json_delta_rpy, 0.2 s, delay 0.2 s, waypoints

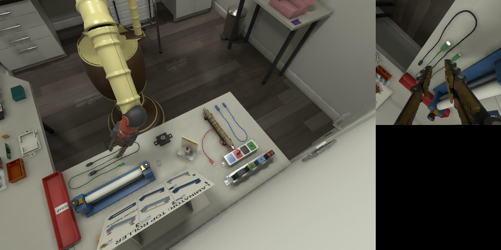R 658 -99 944, -6 -47 -88, 60 69 -41, 28. Base. Camera 1048 52 1757, -43 21 -88, 37 93 4

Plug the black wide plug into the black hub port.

{"arm": {"position": {"x": 6.0, "y": -48.7, "z": -6.1}, "rotation": {"roll": 6.3, "pitch": -6.3, "yaw": -16.0}}, "base": {"forward": -0.2, "left": -0.2, "turn_left": 0.0}}
